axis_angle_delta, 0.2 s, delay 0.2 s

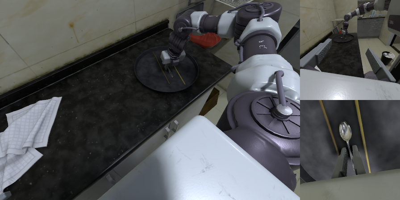R 522 -522 757, 27 -10 -96, -39 -92 -2, 16. L 358 177 1009, 7 -100 -7, -95 -4 -32, 104. Camera 109 -46 1346, 43 -36 -82, -64 -77 0

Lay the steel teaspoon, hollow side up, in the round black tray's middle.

right position: -1.0 0.6 5.2; rotation: 0.65 0.76 0.00 2.4; gripper: 5.7
left position: 0.0 0.0 0.0; rotation: -0.33 -0.94 0.07 0.1
